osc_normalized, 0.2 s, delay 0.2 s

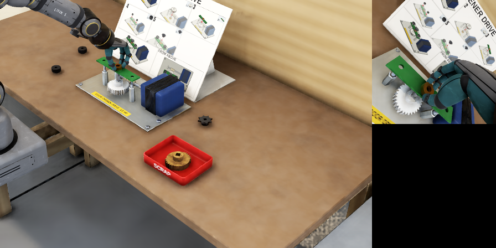R 502 10 106, 3 0 -100, 100 4 3, 18, tips 12 24 104, 21 56 105, 5 54 105. Base. Camera -466 -1299 1058, 56 58 -58, 73 -68 2

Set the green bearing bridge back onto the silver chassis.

[0.001, 0.005, -0.003, 0.000, 0.000, 0.000, 0.92, 0.000, 0.000, 0.000, 0.000, 0.000, 0.000, 0.000, 0.000, 0.000, 0.000, 0.000, 0.000]
